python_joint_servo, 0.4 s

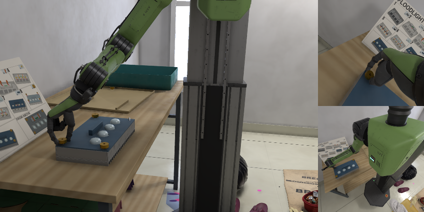R joints -4 37 88 -84 91, 382 -499 68, 1 1 -100, 4 -100 -1, 5, tips 3 33 124, 27 61 125, 7 45 70, -10 41 62. Torso joints 843. Base. Camera 1313 -136 461, -96 -7 -28, -8 100 2
arm.servo_j([-0.064, 0.642, 1.538, -1.459, 1.583])
arm.gripper.move(0.005)
arm.move_thumb(0.003, 0.033, 0.124)
arm.move_index(0.027, 0.061, 0.125)
arm.move_middle(0.007, 0.045, 0.070)
arm.move_ring(-0.010, 0.041, 0.062)
torso.move(0.843)
base.move(0.000, 0.000, 0.000)

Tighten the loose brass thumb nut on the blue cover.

arm.servo_j([-0.063, 0.641, 1.539, -1.460, 1.583])
arm.gripper.move(0.000)
arm.move_thumb(0.018, 0.039, 0.121)
arm.move_index(0.017, 0.056, 0.123)
arm.move_middle(0.007, 0.045, 0.069)
